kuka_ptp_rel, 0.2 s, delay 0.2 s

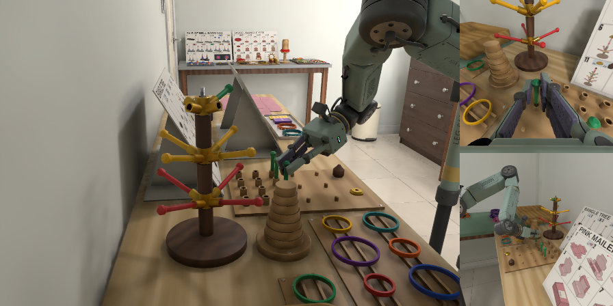R joints 15 117 116 138 124 109 -151, 537 -311 93, 91 -4 -42, -4 -100 1, 14. Torso joints 614. Base. Camera 1105 224 399, -57 -75 -34, -80 60 0

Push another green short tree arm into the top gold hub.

PTP_REL {A1 -14.81, A2 -1.29, A3 -10.79, A4 0.21, A5 -1.17, A6 -9.38, A7 10.76}
GRIP(0.4)
